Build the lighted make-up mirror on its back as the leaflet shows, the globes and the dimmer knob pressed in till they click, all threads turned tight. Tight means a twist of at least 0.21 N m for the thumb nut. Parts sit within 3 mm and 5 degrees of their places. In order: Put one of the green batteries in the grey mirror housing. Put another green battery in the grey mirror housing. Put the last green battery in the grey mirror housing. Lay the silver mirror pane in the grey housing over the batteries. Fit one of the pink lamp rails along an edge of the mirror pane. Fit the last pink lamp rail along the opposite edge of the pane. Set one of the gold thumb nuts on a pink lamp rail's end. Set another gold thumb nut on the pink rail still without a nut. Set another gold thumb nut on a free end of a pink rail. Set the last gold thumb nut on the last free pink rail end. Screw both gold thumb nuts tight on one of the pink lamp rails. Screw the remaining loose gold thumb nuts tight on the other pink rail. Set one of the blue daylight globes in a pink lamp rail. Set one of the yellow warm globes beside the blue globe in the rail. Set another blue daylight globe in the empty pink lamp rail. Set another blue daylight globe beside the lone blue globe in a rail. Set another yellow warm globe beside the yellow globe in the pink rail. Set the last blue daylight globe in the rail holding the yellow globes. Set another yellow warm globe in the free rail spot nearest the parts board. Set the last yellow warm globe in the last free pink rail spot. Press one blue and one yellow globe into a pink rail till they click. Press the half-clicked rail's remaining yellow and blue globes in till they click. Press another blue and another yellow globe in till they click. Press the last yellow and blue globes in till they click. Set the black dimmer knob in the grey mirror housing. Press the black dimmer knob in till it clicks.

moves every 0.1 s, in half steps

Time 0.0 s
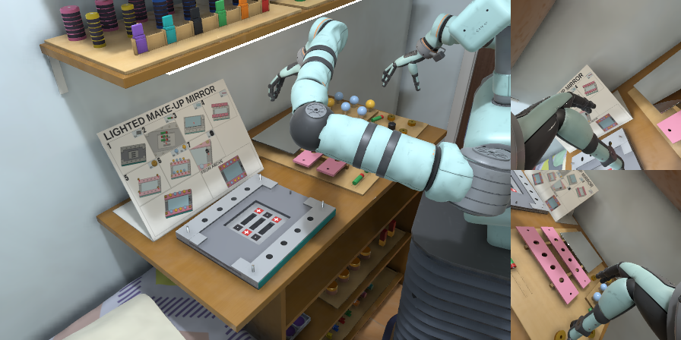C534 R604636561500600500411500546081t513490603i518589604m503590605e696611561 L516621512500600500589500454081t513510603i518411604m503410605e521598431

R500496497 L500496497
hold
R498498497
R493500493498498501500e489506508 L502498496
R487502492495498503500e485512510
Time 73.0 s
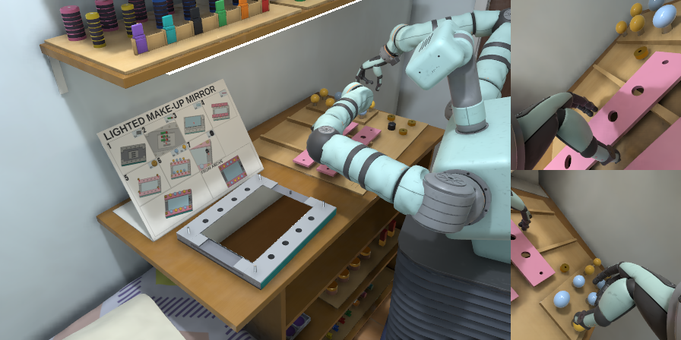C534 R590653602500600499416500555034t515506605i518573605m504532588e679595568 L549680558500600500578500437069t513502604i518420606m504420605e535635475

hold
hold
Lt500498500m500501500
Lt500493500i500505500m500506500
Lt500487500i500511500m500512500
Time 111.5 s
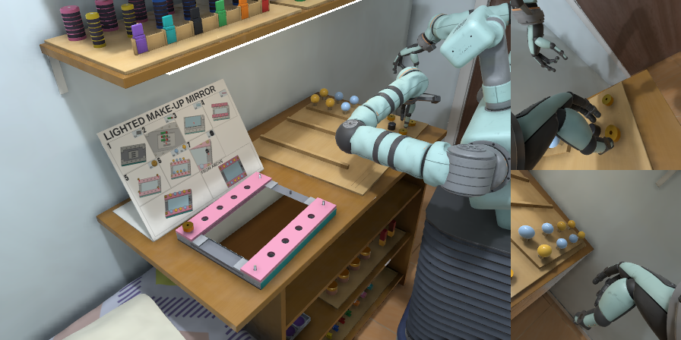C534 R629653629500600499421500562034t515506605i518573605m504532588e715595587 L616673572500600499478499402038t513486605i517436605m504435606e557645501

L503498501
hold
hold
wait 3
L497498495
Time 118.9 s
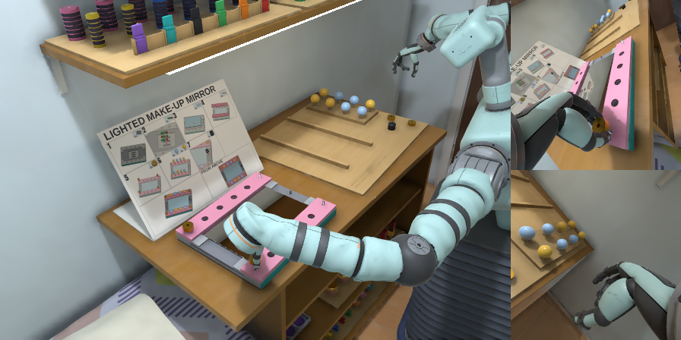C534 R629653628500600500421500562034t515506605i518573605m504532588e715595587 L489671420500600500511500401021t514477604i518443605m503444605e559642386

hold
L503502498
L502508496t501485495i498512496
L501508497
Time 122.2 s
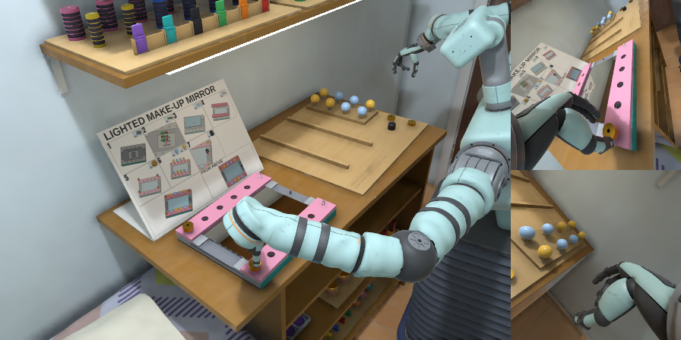C534 R629653628500600500421500562034t515506605i518573605m504532588e715595587 L489668419500600500511500401036t513485604i517437605m503436605e559640387

B499485482
B497475469
B497472466
B499480476
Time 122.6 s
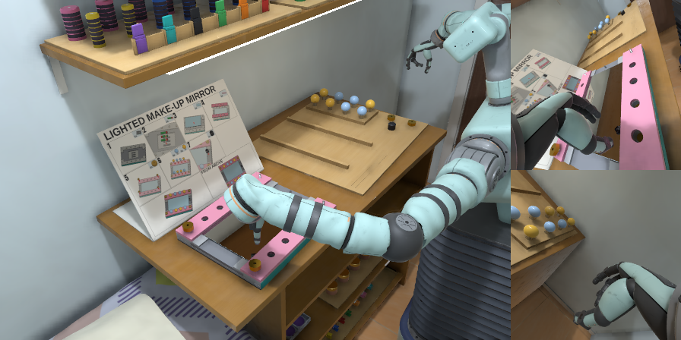C534 R647654639499600499427500568034t515506605i518573605m504532588e730595590 L491667441500600499504499400036t513485604i517437605m503436605e558640402

hold
hold
hold
hold
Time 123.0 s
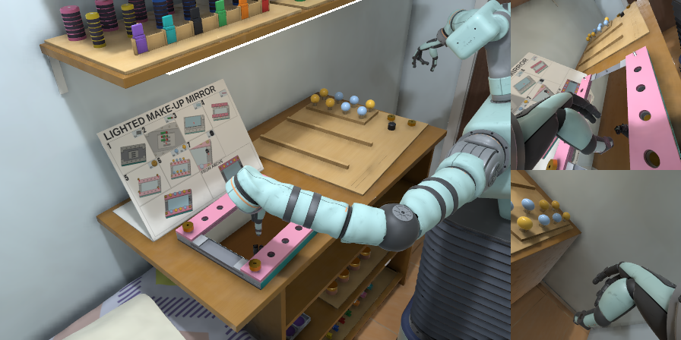C534 R649653639500600500428500569034t515506605i518573605m504532588e732595591 L491669444501600500502500400036t513485604i517437605m503436605e558640406

hold
hold
hold
hold
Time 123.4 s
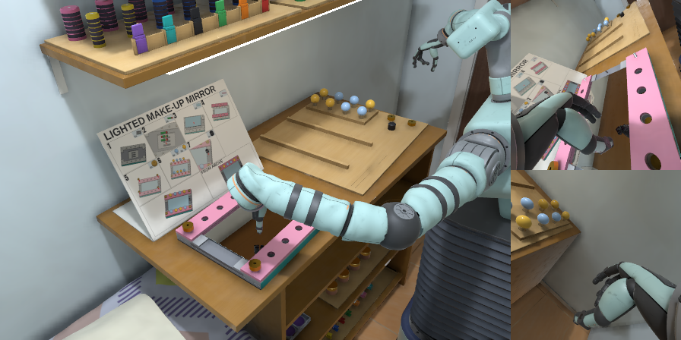C534 R651653640499600499428500569034t515506605i518573605m504532588e732595591 L492668445500600499502499400036t513485604i517437605m503436605e558640406

E502500
E517500
E544500
E570500
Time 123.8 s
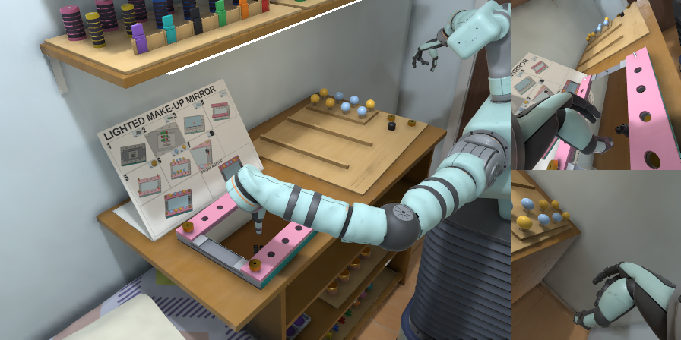C534 R650653640500600500428500569034t515506605i518573605m504532588e732595591 L491668445500600500502500400036t513485604i517437605m503436605e558640406

E581500
E570500
hold
hold
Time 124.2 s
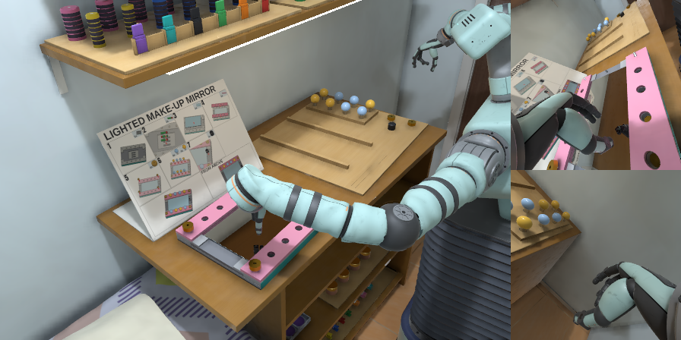C534 R650653640500600500428500569034t515506605i518573605m504532588e732595591 L491668445500600500502500400036t513485604i517437605m503436605e558640406

hold
hold
hold
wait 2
L521496518500504500500t500501500i500499500m500499500
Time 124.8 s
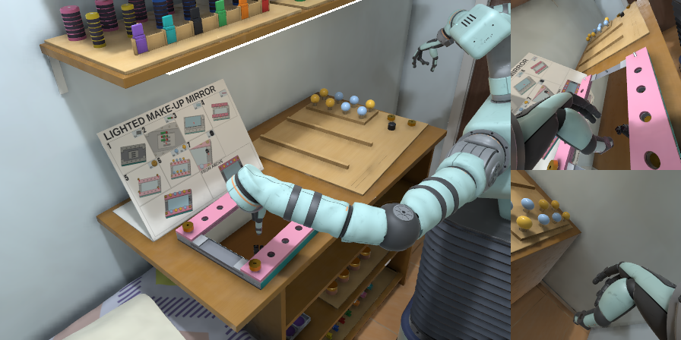C534 R650653640500600500428500569034t515506605i518573605m504532588e732595591 L491668445500600500502500400036t513485604i517437605m503436605e558640406

L540496540500508500500
L562498561500512500500
L579498582502516500500
L588498592502516500500
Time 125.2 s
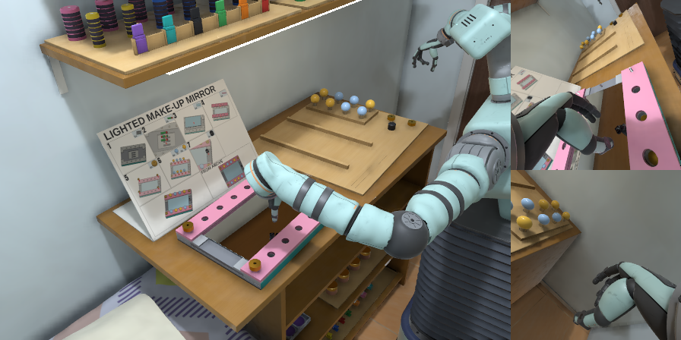C534 R650653640500600500428500569034t515506605i518573605m504532588e732595591 L502668455500600499495499400038t513486604i517436605m503436605e561642402

L590498594502516500500
L591498596502516500500
L592500595502514500500
L590500594501512498500
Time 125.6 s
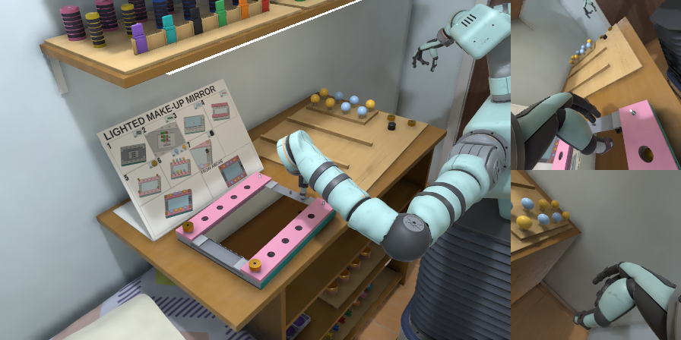C534 R650653640500600500428500569034t515506605i518573605m504532588e732595591 L524668479499600499482499402038t513486604i517436605m503435605e562643402

L590500594501510498500
L591498596502508500500
L591498596504508499500e466460539
Re499502504 L590500592e453500554
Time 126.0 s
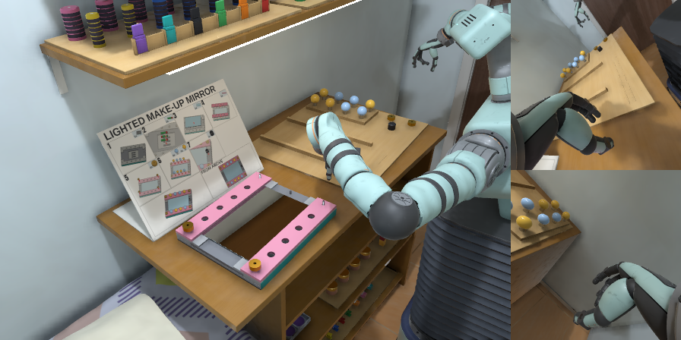C534 R650653640500600500428500569034t515506605i518573605m504532588e732595590 L544669500500600499475499403038t513486604i517436605m503435605e556633409

L588500592502504500500e439540574
L589498596e432554596
L591498598e435552616
L590498596
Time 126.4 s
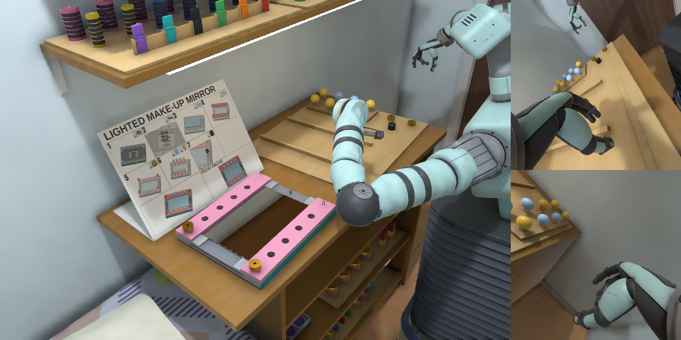C534 R650653640500600500428500569034t515506605i518573605m504532588e732595591 L564670520500600499474499403038t513486604i517436605m503435605e543642429

L590498596
L591498598504498499500
L591500596502496500500
L591498596502494500500e503508651
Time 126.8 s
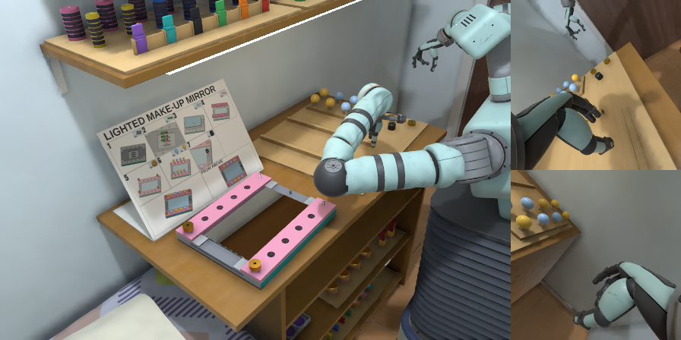C534 R650653640500600500428500569034t515506605i518573605m504532588e732595590 L584670541500600499475499403038t513486604i517436605m503435605e537646461

L591498596502494500500e519506650
L590500594502492500500e534498642
L590500594502490500500e546492635
L590498594504488499500e559488626
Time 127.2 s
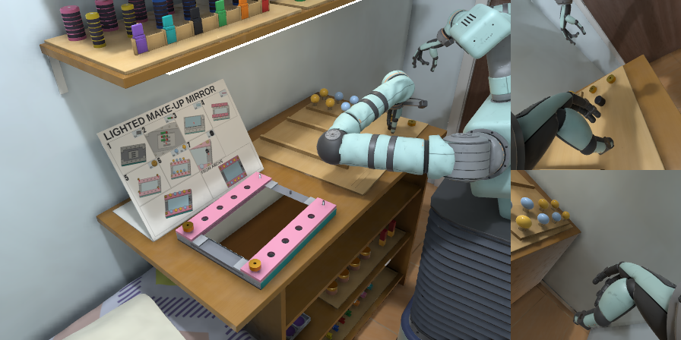C534 R650653640500600500428500569034t515506605i518573605m504532588e732595590 L604671562500600499481499402038t513486604i517436605m503435605e544644493

L588500594502486501500e569488617
L587500590502486501500
L581502583504486501500
L557508560504490499500
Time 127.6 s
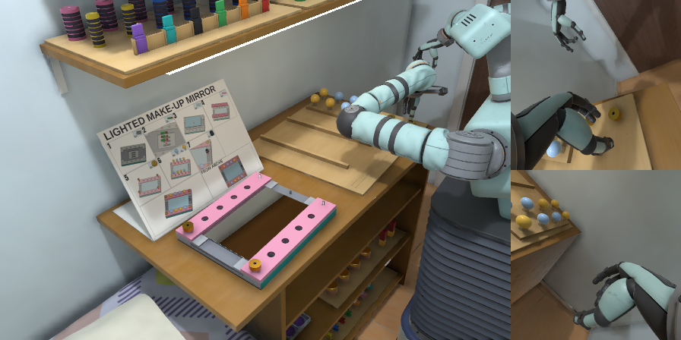C534 R651653640500600500428500569034t515506605i518573605m504532588e732595590 L621671580500600499490499400038t513486604i517436605m503435605e561640516

L533512533502494500500
L513508513
L505502503
hold
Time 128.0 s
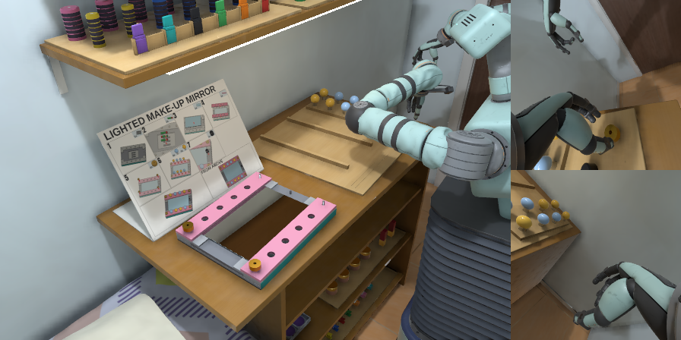C534 R650653640500600500428500569034t515506605i518573605m504532588e732595590 L628674587500600500494500400038t513486604i517436605m503435605e566641520

hold
hold
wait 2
L497498497
L497498495
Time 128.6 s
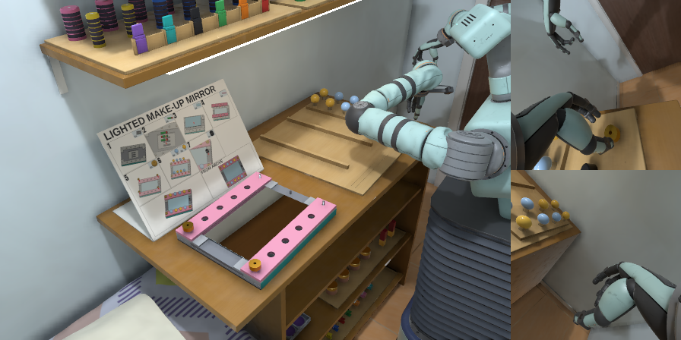C534 R650653640499600499428500569034t515506605i518573605m504532588e732595590 L627674587500600500494500400038t513486604i517436605m503435605e566641520

hold
hold
L501496498
L501500498
L501514498
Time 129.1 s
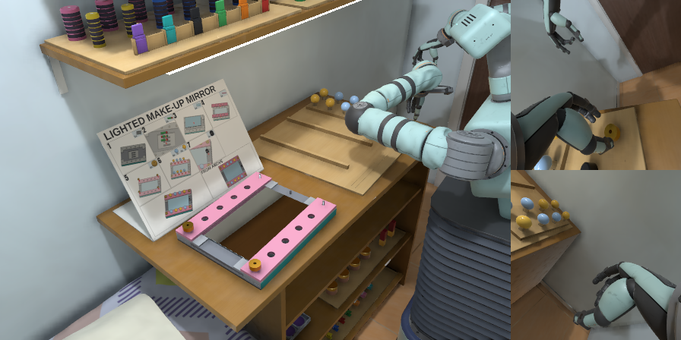C534 R650653640499600499428500569034t515506605i518573605m504532588e732595590 L627674586500600500494500400038t513486604i517436605m503435605e566642520

L501530498
L501534498
L501530498
L501518496
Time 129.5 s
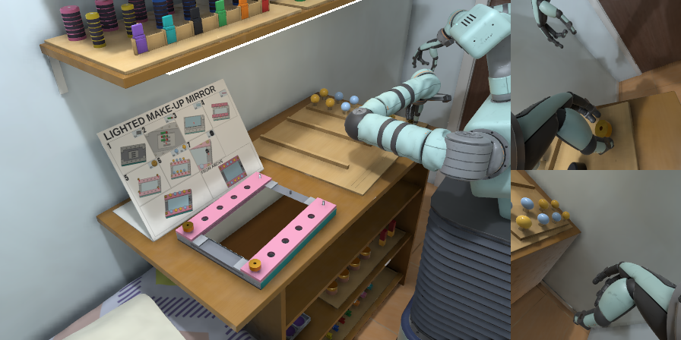C534 R650653640499600499428500569034t515506605i518573605m504532588e732595590 L627681587500600500494500400038t513486604i517436605m503435605e566647519

hold
L501496498
hold
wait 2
Lt500494500i500505500m500506500
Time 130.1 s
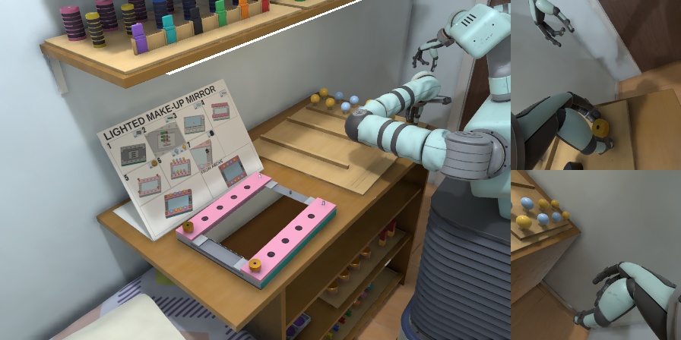C534 R650653640499600499428500569034t515506605i518573605m504532588e732595590 L627682586500600500494500400038t513486604i517436605m503436605e566647519

Lt500488500i500511500m500511500
Lt500497500i500501500m500501500
Lt500492498i500505499m500502499
Lt500499500i500501500m500501500
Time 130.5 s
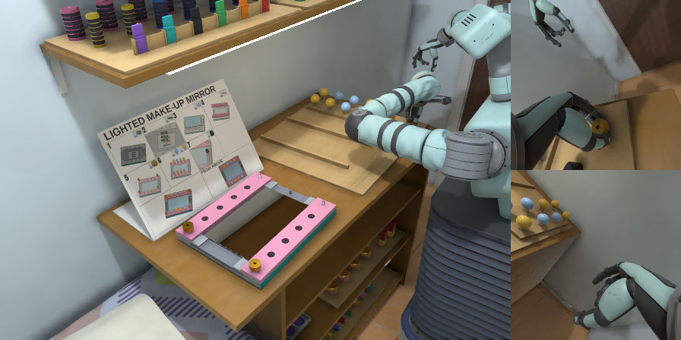C534 R650653640499600499428500569034t515506605i518573605m504532588e732595590 L628682586500600500494500400026t513479604i517441605m503440605e566647519

Lt500492498i500507499m501505499
Lt501488497i500509498m501506499
Lt501484495i500510497m500506498
hold
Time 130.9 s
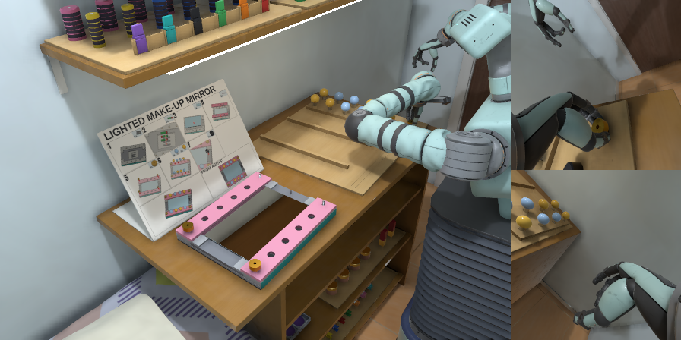C534 R650653640499600499428500569034t515506605i518573605m504532588e732595590 L627682586500600500494500400021t513477604i518444605m503443605e566647519

L500492498
L500478498
L501462496m501506498
L488456482500502500500
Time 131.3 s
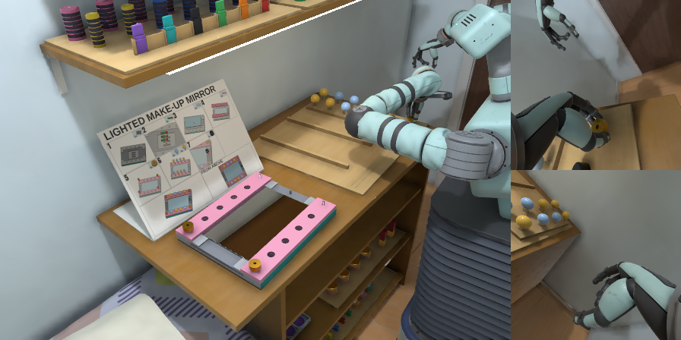C534 R651653640499600499428500569034t515506605i518573605m504532588e732595590 L627677586500600500494500400021t513477604i518444605m503443605e566644520

L462456460500508500500
L440466438500514500500e438504439
L424482421500518500500
L415492411500518500500
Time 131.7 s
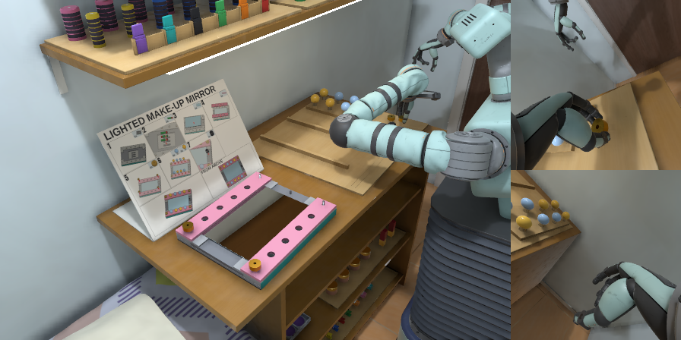C534 R650653640499600499428500569034t515506605i518573605m504532588e732595590 L612672572500600501483501401021t513477604i518444605m504443605e553644507

L414494407500518500500
L416494407498514500500
L416496407498512500500e456516377
L418494406498510500500e470516372
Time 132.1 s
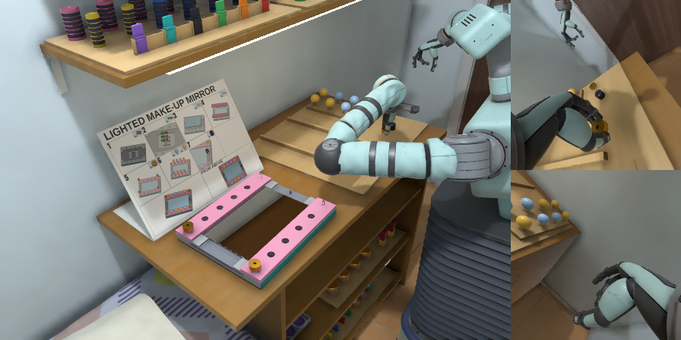C534 R650653640499600499428500569034t515506605i518573605m504532588e732595590 L593671552500600501473501404021t513477604i518444605m504443605e540647481

L420494404498506500500e481506367
L422494403498504500500e494496362
L423496401e508492358
L425494399t502486496
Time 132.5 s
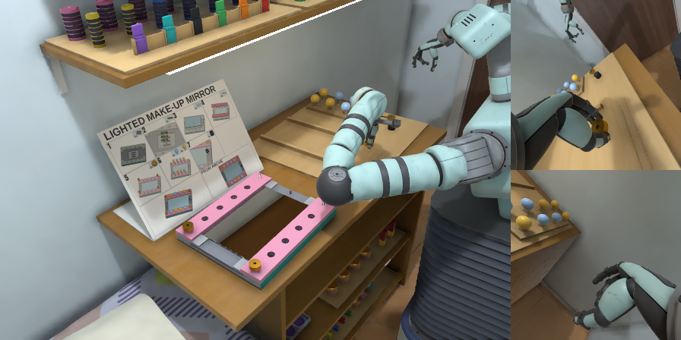C534 R650653640499600499428500569034t515506605i518573605m504532588e733595590 L575670532500600501470501405021t513477604i518444605m504443605e538647449

L427496398498498500500
L427496400498496500500
L427494398498492500500
L437494406498492500500
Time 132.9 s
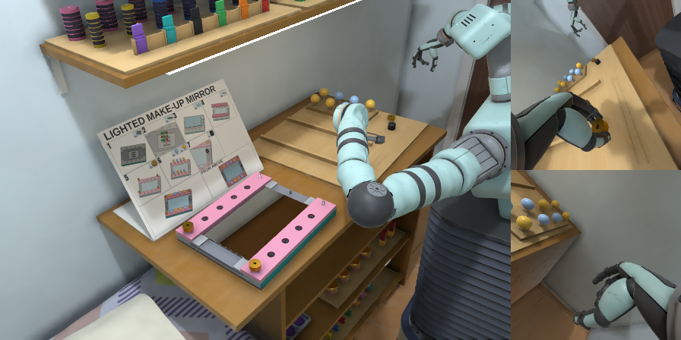C534 R650653640499600499428500569034t515506605i518573605m504532588e732595590 L559669510500600501474501403021t514477604i518444605m504443605e549636418

L455496424498494499500e580368438
L465498440498494499500e585326484
L465496447499492502500
L452490427499488504500
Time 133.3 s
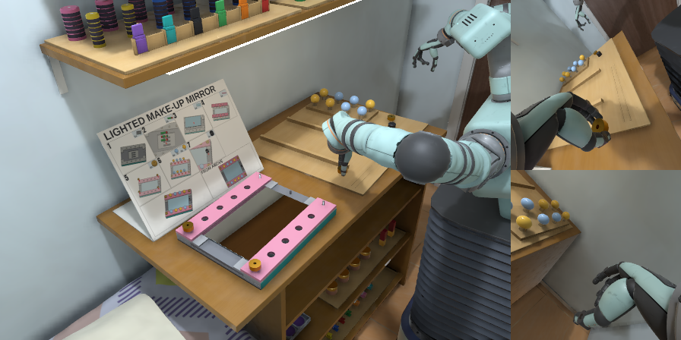C534 R651653640499600499428500569034t515506605i518573605m504532588e732595591 L550669497500600500480501402021t514477604i518444605m504443605e566604410

L442492405499484502500e559470474
L441494397500482500500e549500464
L448498403500484500500e535512467
L463508431498488500500e517516477
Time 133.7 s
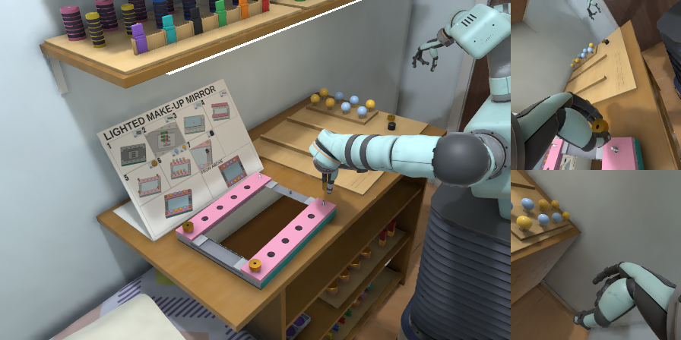C534 R650653640499600500428500569034t515506605i518573605m504532588e732595591 L537668477500600502493502400021t514477604i518444605m504443605e579601403

L481516463496494501500e500518490
L495514487e493516496
L499504496e493512497
L501498498e493508497
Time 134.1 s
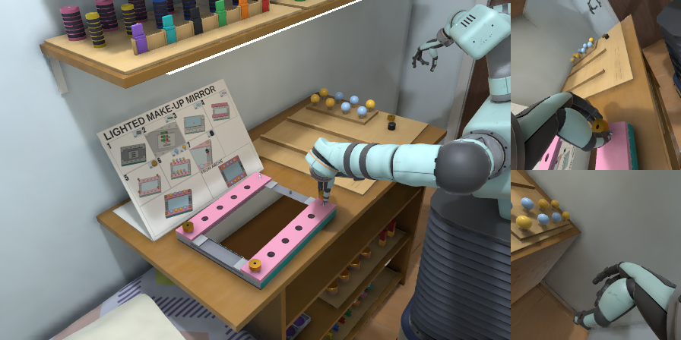C534 R650653640500600500428500569034t515506605i518573605m504532588e732595590 L535671474500600501495501400021t514477604i518444605m504443605e579604401

Le493508497
hold
hold
L502498500
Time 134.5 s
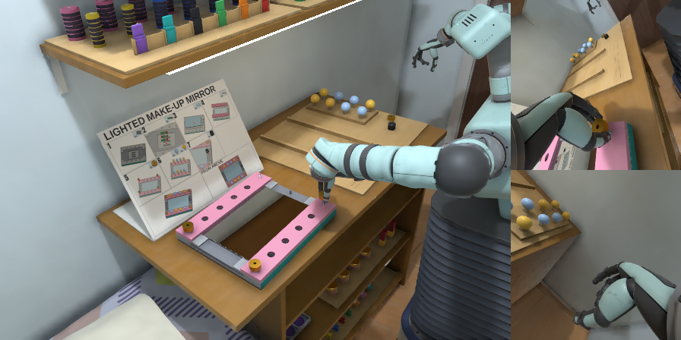C534 R650653640499600500428500569034t515506605i518573605m504532588e732595591 L535671474500600500495500400021t514477604i518444605m504443605e579605400

hold
hold
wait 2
L502496501
hold
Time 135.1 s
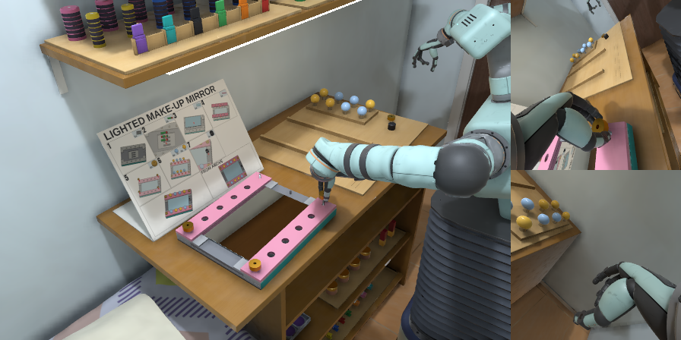C534 R650653640499600500428500569034t515506605i518573605m504532588e732595591 L535671474500600500494500400021t514477604i518444605m504443605e579605400

hold
L501502498
L501508496
L501510498
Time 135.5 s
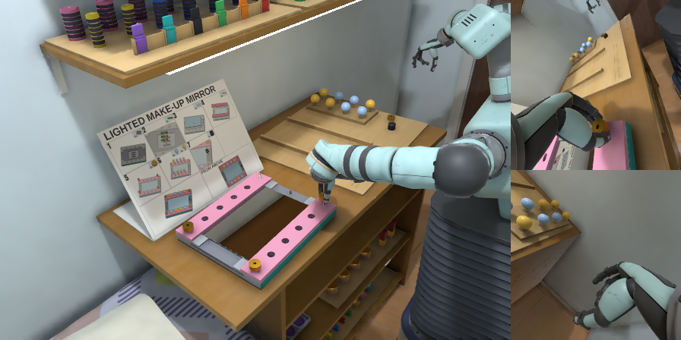C534 R650653640499600500428500569034t515506605i518573605m504532588e732595591 L535673474500600500494500400021t514477604i518444605m504443605e579605400

L502508500
L502508500
L502508500
hold
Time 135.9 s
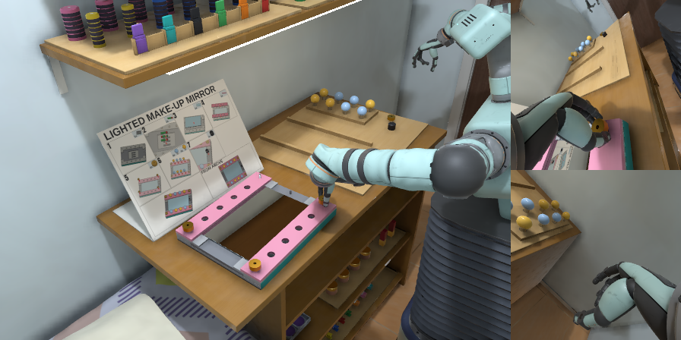C534 R650653640500600500428500569034t515506605i518573605m504532588e732595591 L535675474500600500494500400020t514477604i518445605m504443605e578605401

L502498500
hold
hold
L502498500
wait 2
Lt500492498i500504499m500503499
